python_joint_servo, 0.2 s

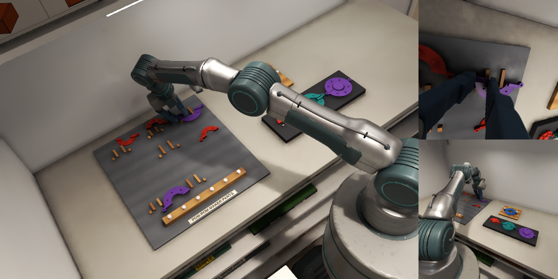R joints -21 70 39 -15 82 -142, 729 195 31, -8 -30 -95, -23 -92 31, 24. Torso joints 145. Base. Camera -143 602 1074, 54 -30 -78, -60 -79 -11
arm.servo_j([-0.360, 1.223, 0.672, -0.260, 1.432, -2.478])
arm.gripper.move(0.024)
torso.move(0.145)
base.move(0.000, 0.000, 0.000)

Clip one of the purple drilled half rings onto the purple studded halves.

arm.servo_j([-0.360, 1.230, 0.662, -0.260, 1.437, -2.479])
arm.gripper.move(0.018)
